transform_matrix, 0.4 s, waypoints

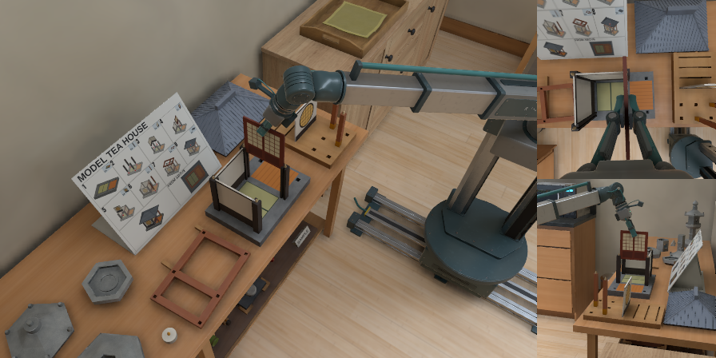R 642 -689 294, 0 -45 -89, -100 0 0, 4. Base. Camera 1373 -176 1182, -52 -35 -78, -56 83 0
matrix: 0.004 -1.000 0.002 0.642 -0.891 -0.004 -0.454 -0.689 0.454 0.000 -0.891 0.294; gripper: 0.004
base: 0.000 0.000 0.000

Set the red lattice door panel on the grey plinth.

matrix: 0.004 -1.000 0.002 0.642 -0.891 -0.004 -0.454 -0.689 0.454 0.000 -0.891 0.225; gripper: 0.000
